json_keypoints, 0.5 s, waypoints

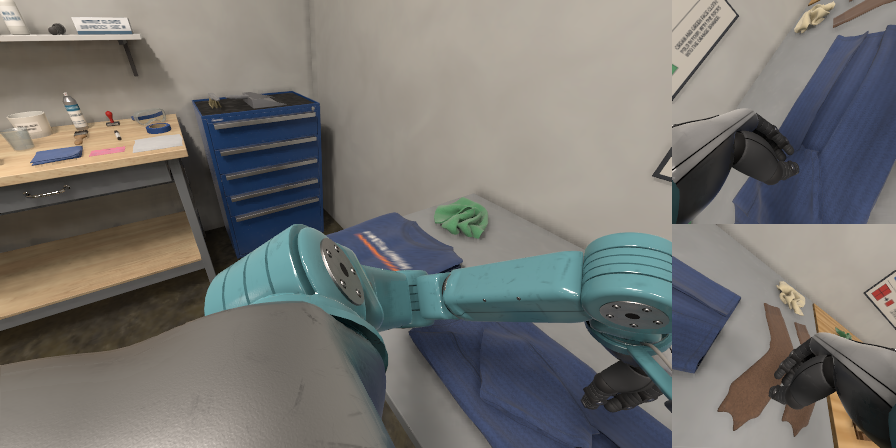R 542 -308 942, -7 0 -100, 100 0 -7, 12, tips 15 34 124, 21 60 125, 4 61 125. L 452 221 953, -14 0 -99, -99 0 14, 12, tips 15 -34 125, 21 -60 126, 4 -60 125. Base. Head 83 34. Camera 91 87 1348, 10 82 -56, 99 -12 0
{"right": {"points": [550.4, -308.7, 1062.2, 526.5, -308.4, 943.6, 558.0, -308.5, 941.4], "thumb": [15.2, 33.7, 124.4], "index": [20.6, 60.0, 125.2], "middle": [4.2, 60.5, 125.1]}, "left": {"points": [468.8, 221.0, 1072.1, 436.6, 221.1, 955.4, 468.1, 221.2, 951.1], "thumb": [15.0, -33.6, 124.6], "index": [20.9, -60.4, 125.6], "middle": [4.1, -60.4, 125.1]}, "base": [0.0, 0.0, 0.000], "head": [1.448, 0.601]}

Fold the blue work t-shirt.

{"right": {"points": [550.8, -308.1, 1062.2, 526.7, -308.0, 943.6, 558.1, -308.0, 941.4], "thumb": [15.2, 33.5, 124.4], "index": [20.6, 60.2, 125.3], "middle": [4.3, 59.9, 125.2]}, "left": {"points": [468.7, 221.6, 1072.0, 436.6, 221.5, 955.3, 468.2, 221.5, 951.0], "thumb": [15.1, -33.6, 124.7], "index": [21.4, -60.4, 125.8], "middle": [4.1, -60.6, 125.1]}, "base": [7.0, 46.2, -0.292]}
